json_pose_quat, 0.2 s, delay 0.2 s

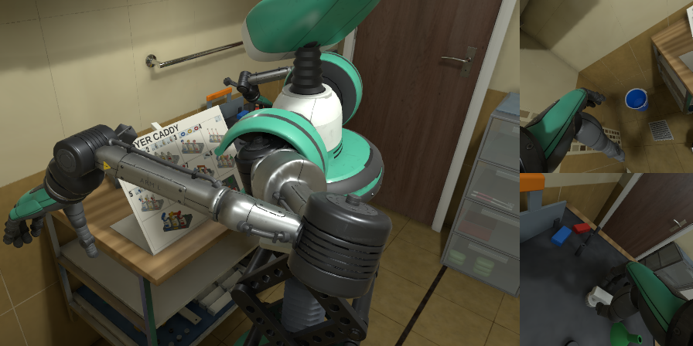R 369 -677 74, -1 0 -100, -30 -95 1, 32, tips 15 22 124, 23 70 126, 6 70 125, -10 40 66, -22 39 59. L 301 438 335, -1 0 -100, -100 0 1, 96, tips 15 12 123, 21 -106 124, 4 -106 125, -12 -107 122, -28 -104 102. Base. Camera -162 834 797, 27 -81 -52, -94 -34 4
{"right": {"position": [0.369, -0.677, 0.074], "rotation": [0.003, 0.988, -0.152, -0.006], "gripper": 0.032, "thumb": [0.015, 0.022, 0.124], "index": [0.023, 0.070, 0.126], "middle": [0.006, 0.070, 0.125], "ring": [-0.010, 0.040, 0.066], "little": [-0.022, 0.039, 0.059]}, "left": {"position": [0.301, 0.438, 0.335], "rotation": [0.002, 0.706, -0.708, -0.003], "gripper": 0.096, "thumb": [0.015, 0.012, 0.123], "index": [0.021, -0.106, 0.124], "middle": [0.004, -0.106, 0.125], "ring": [-0.012, -0.107, 0.122], "little": [-0.028, -0.104, 0.102]}, "base": [0.000, 0.000, 0.000]}

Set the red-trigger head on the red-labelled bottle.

{"right": {"position": [0.369, -0.677, 0.061], "rotation": [0.004, 0.988, -0.152, -0.006], "gripper": 0.019, "thumb": [0.015, 0.027, 0.124], "index": [0.023, 0.060, 0.126], "middle": [0.006, 0.061, 0.125], "little": [-0.021, 0.039, 0.059]}}
